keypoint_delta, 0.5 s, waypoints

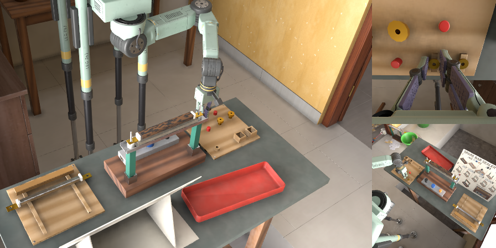R 184 1141 1320, 0 100 0, -81 0 -58, 21. Base. Camera 1166, 7 67 74, 100 -10 0

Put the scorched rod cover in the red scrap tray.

R500499500512499509488499491 B500500500
